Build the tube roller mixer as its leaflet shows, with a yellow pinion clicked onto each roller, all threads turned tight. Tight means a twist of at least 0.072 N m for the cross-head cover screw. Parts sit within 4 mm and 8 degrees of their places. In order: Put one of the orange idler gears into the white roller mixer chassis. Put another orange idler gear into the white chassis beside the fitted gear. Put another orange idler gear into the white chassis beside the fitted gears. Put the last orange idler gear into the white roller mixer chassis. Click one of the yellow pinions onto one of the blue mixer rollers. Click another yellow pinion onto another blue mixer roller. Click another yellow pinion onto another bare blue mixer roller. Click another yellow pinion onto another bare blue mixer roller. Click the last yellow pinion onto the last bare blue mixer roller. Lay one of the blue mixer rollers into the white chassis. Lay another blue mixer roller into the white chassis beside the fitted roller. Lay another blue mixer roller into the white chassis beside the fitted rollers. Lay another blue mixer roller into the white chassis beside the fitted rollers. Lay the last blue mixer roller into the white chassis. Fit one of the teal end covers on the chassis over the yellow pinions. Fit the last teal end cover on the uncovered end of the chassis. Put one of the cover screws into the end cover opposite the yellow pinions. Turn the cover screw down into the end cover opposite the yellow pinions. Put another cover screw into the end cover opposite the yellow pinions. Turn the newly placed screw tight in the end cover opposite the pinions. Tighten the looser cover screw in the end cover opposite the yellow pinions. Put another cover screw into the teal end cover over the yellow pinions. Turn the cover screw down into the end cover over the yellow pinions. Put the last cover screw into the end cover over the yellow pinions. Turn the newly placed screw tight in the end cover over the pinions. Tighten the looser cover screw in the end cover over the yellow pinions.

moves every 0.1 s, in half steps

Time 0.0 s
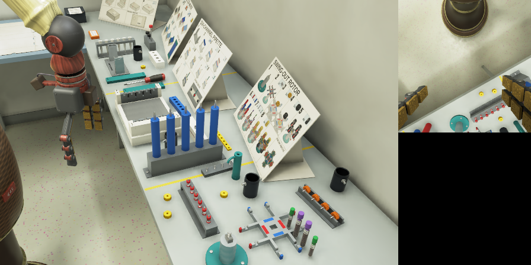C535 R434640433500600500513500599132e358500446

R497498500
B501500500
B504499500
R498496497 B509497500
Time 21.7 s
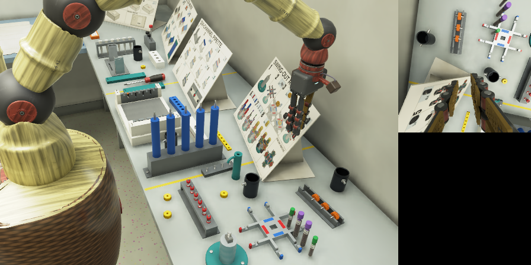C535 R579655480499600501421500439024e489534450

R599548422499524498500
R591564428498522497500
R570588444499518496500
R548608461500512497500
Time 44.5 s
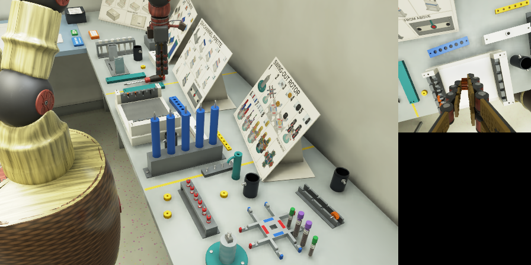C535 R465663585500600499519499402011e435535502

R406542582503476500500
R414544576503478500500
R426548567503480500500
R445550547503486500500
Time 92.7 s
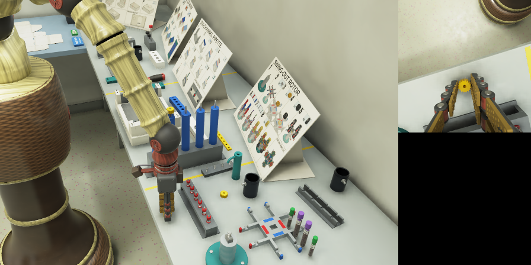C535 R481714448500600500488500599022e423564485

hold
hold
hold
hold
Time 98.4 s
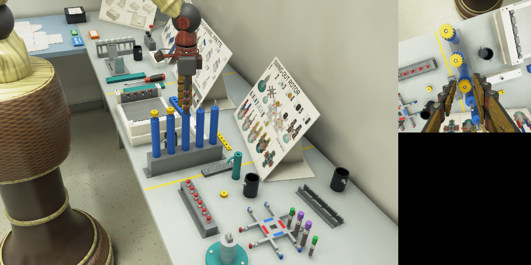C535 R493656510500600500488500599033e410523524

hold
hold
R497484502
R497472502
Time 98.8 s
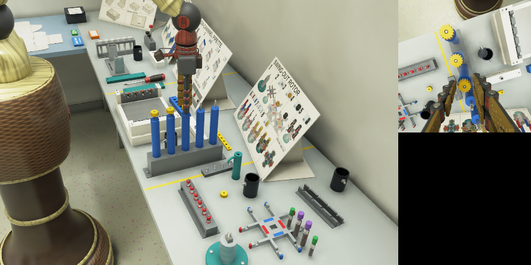C535 R493654510500600500488500599033e410522524

R498452501
R497444500
R497442500
R496450501
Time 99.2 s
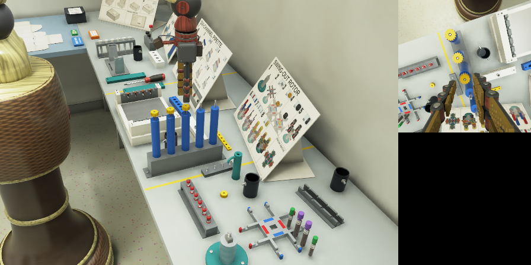C535 R493644510500600500488500599033e406518525

R497464502
R498476501
R498488501
hold
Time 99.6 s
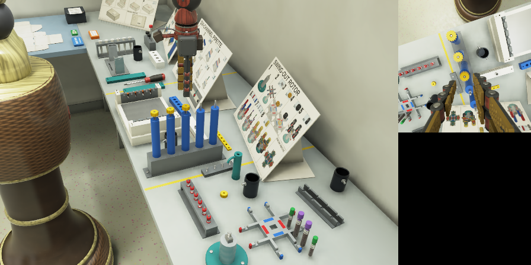C535 R493640510500600500488500599033e404516525

hold
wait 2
B501497500
B503490500
B506478500
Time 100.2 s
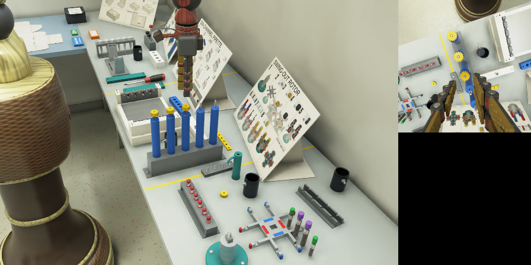C535 R493640509500600500488500599033e405516524

B510466500
B513454500
B516445500
B518438500
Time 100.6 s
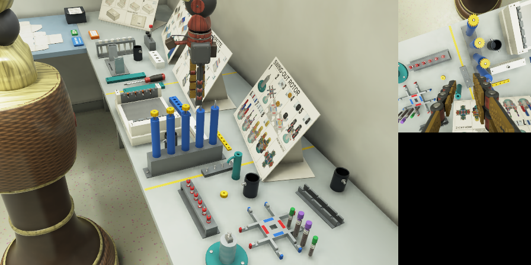C535 R504641495500600500488500599033e416517510

B520434501
B520432501
B520432500
B519434500
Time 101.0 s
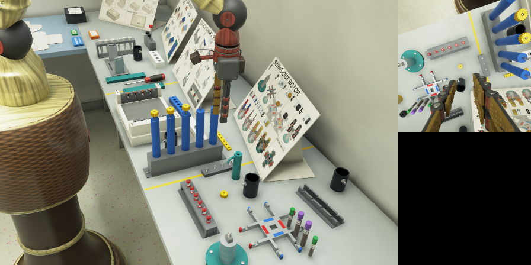C535 R522641473500600500488500599033e433516489

B518439500
B515447500
B513457500
B509467500
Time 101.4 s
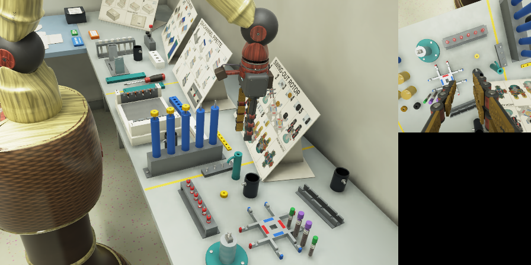C535 R536641455500600501488499599033e446516471

B506479500
hold
hold
hold
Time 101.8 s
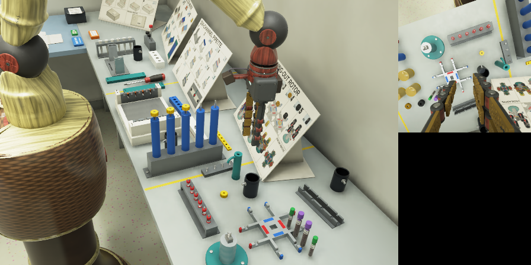C535 R539640451500600501488499599033e449516467

hold
hold
hold
hold
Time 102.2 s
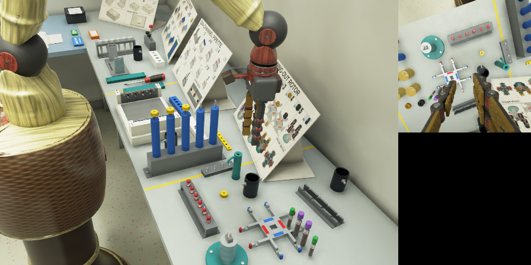C535 R539641451500600500488500599033e450516466

hold
hold
hold
R497498502
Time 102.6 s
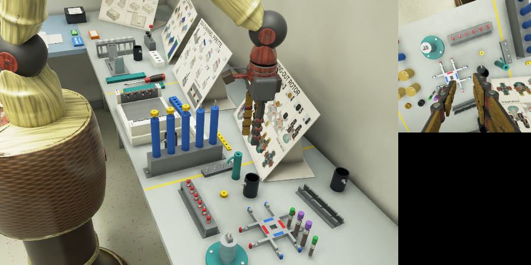C535 R539640451500600500488500599033e450516466

R494506505500494500500
R490518513500486500500
R481540525500472500500
R474560538500460500500
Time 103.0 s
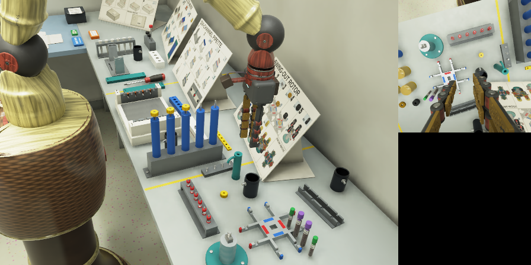C535 R537645453500600500478499598033e450517467

R467580548500448500500
R463592554499440498500
R463598554499438498500
R463600554502440499500
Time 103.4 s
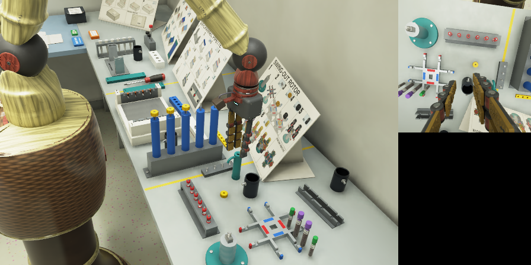C535 R531663463500600500443500582033e454522471

R468606544502450499500
R476610534502462499500
R483608521500476500500
R490598513500488500500
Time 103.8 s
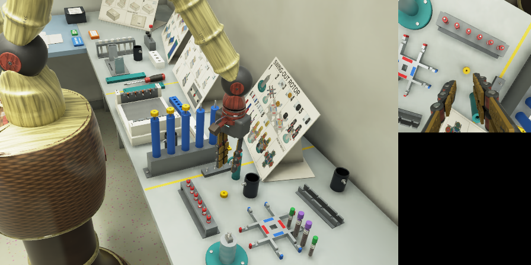C535 R527682470500600500423500564033e462532474

R494582505
R496564501500498497500
R497540500
R497524500
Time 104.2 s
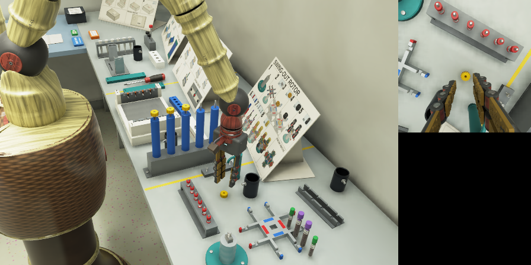C535 R526699471500600500420500561033e469542474

R498508501
hold
hold
hold
R497512502
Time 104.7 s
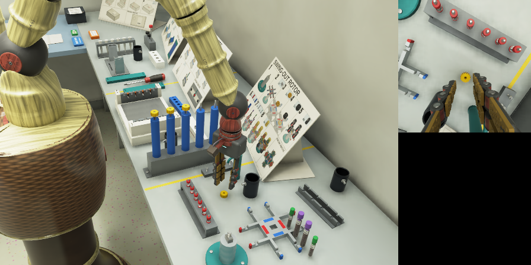C535 R526701471500600500421500561033e469543474

R497530502
R494550502
R497552502
R494542502
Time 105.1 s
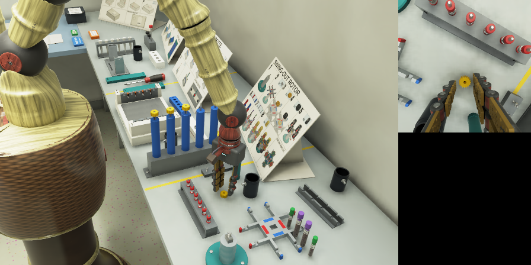C535 R526710471500600500421500561033e473549474

R498524501
R496508501
hold
hold
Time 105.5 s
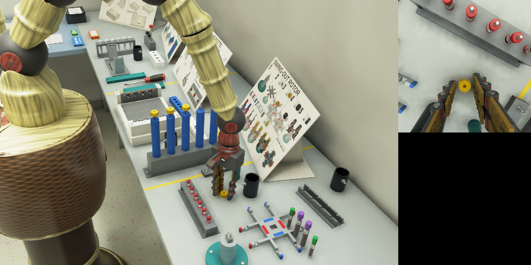C535 R526714471500600500421500561033e475552474

R498496501500500500467
hold
hold
hold
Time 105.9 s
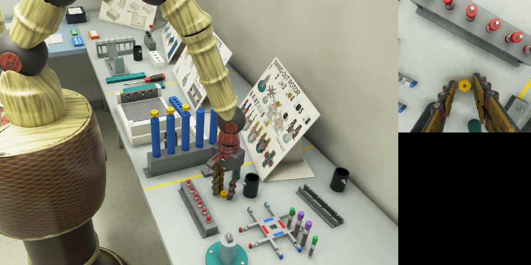C535 R526714471500600500421500561033e475552474

hold
hold
hold
hold
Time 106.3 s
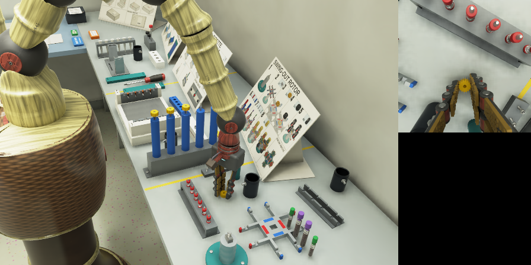C535 R526714471500600500421500561021e475552474

hold
hold
hold
hold
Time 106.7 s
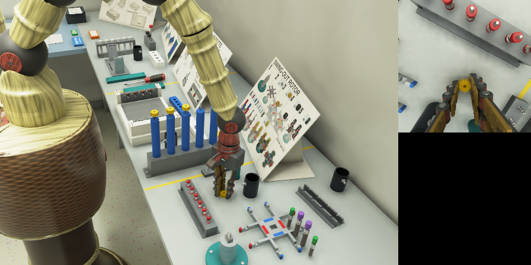C535 R526714471500600500421500561020e475552474

R497482500
R497462500
R498434501
R496414501
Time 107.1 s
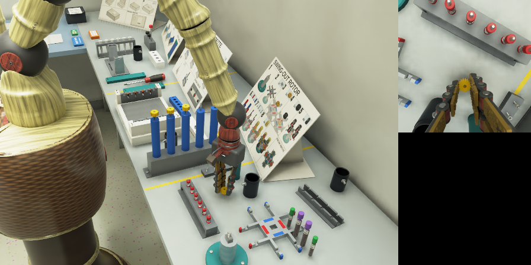C535 R525708471500600500421500561020e472547474

R498392501
R497378502
R494370512
R488372524
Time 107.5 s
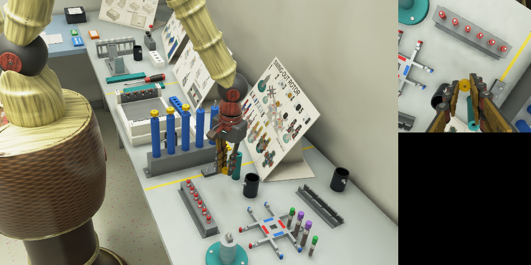C535 R525685472501600500421501561020e461531475

R482376539
R473382553
R465390567
R463400576501502502500
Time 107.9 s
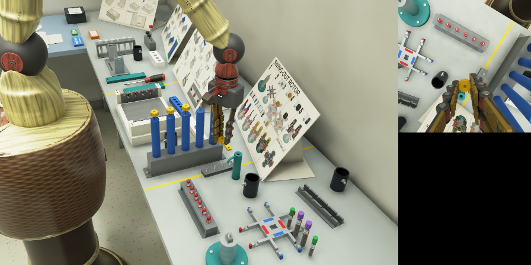C535 R521662481501600500421501561020e447517480

R457414588
R453430596
R450452599
R453470594
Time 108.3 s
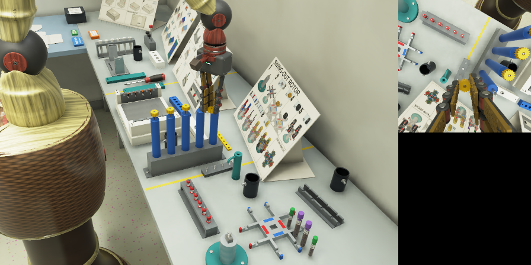C535 R512648499501600500421501562020e434509486

R461484580501500502500
R469494564
R477498543
R485498527
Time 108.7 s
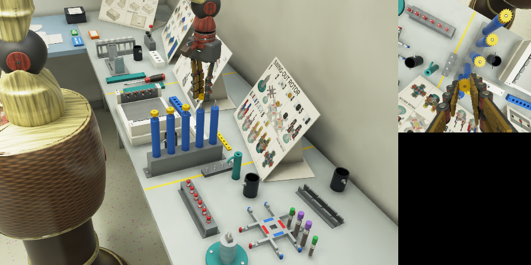C535 R506647513500600499421501562020e430507491

hold
R497498502
hold
hold
hold
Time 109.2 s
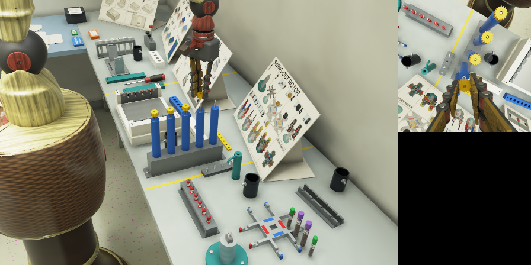C535 R505647515500600500421500562020e430507492

hold
hold
R501496494
hold
hold
R498498497
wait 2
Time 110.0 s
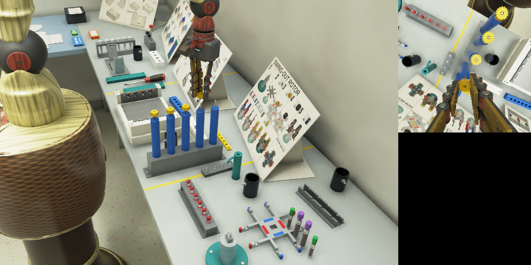C535 R505647515500600500421500562020e430507491

R499510498
R499522498
R498528497
R498522497
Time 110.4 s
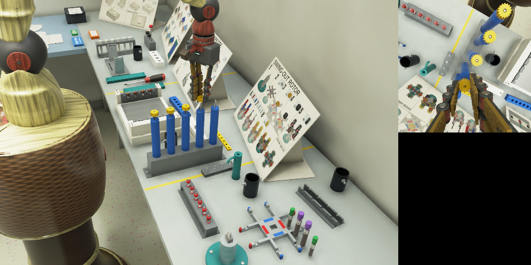C535 R505651515500600500421500562020e432509492

R498520497
R496518498
R496520498
R496520498
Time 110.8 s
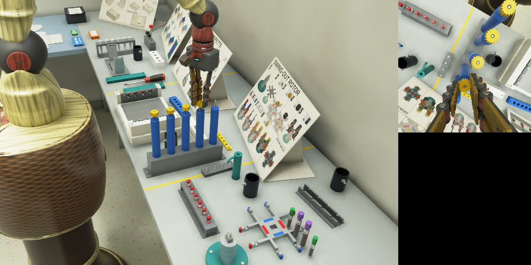C535 R505655514500600500421500562020e434511493

R498520497
R495526496
hold
hold
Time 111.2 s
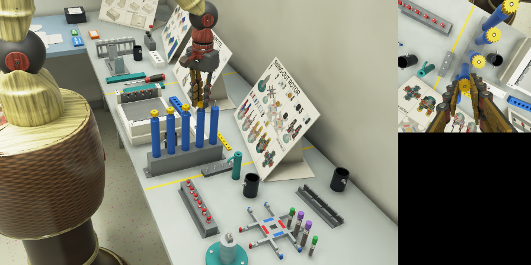C535 R505655515501600500421501562020e435511493

R495518496
R495510496
R495504496
R495500496500500500513
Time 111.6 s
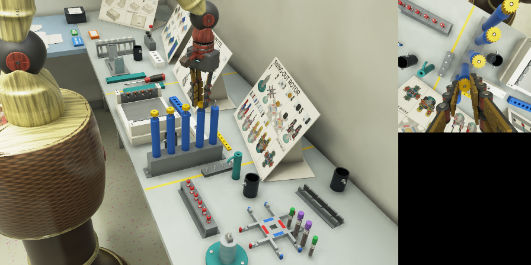C535 R506655515500600500421500562020e435511493

hold
hold
hold
hold
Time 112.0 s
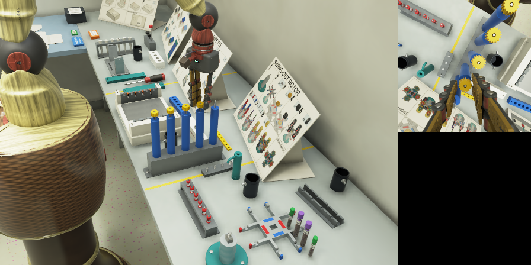C535 R505656515501600500421500562033e435511493

hold
hold
R499496498
hold
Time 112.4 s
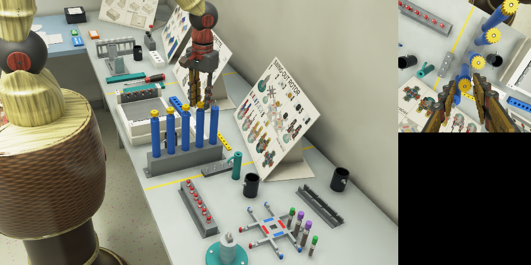C535 R505656515501600500421500562033e435511493

hold
hold
hold
hold
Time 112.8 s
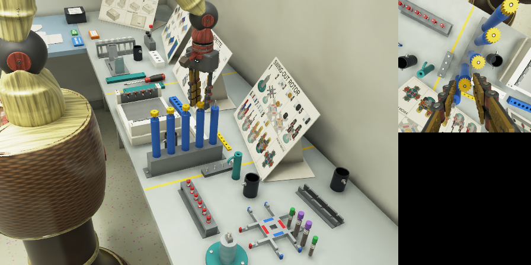C535 R505656515501600500421500562033e435511493

hold
hold
hold
hold
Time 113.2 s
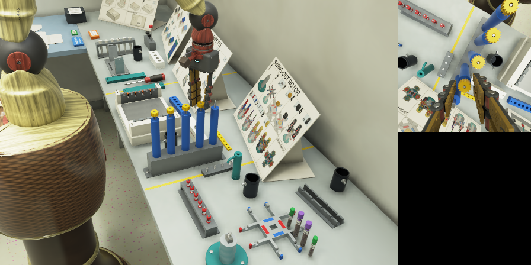C535 R505656515501600500421500562033e435511493

R497478500
R494462505500498500500
R476456531500488500500
R453468561500478500500
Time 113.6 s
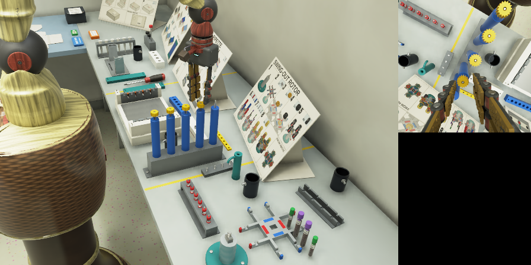C535 R504650517501600500420500559033e431508493

R434482591500470500500
R425492606500464500500
R420496612501462502500
R420496612501462502500
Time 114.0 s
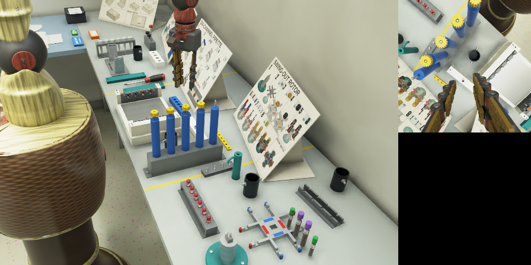C535 R490648537501600499408501539033e423506499

R421500611501462502500
R421506611501460502500
R421512611502460503500
R421518611502460503500
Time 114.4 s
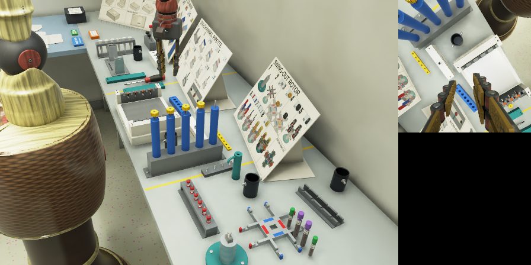C535 R474650560501600499401501514033e419507508

R421526611503460500500
R422532608503460500500
R422536605501460502500
R425540606502462503500
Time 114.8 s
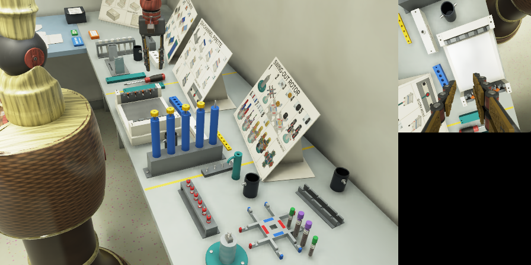C535 R459656582501600499401501486033e416512522

R425548606504462502500
R426552604504462502500
R427554602503460500500
R428556600501462502500
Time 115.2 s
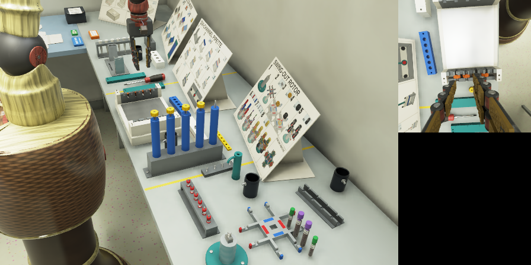C535 R444666603501600499408500461033e413520537

R432568592503464500500
R440582583503468500500
R455598560503476500500
R472606539504484502500
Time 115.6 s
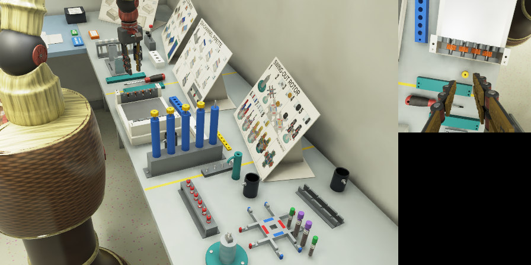C535 R432682620501600499419500442033e410534554

R488598517
R497580502503498500500
R500552497
R501532494
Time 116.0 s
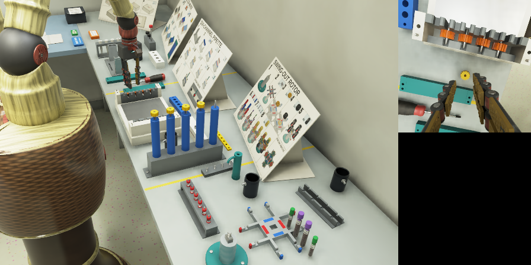C535 R431699623500600499421500439033e412546561

R500512497
hold
hold
hold
hold
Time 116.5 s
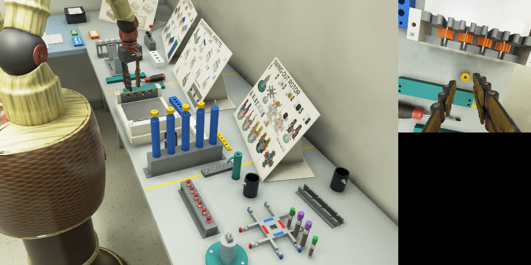C535 R431701623500600500420500439033e412547562

R499514496
R499532496
R498550494
R499550496
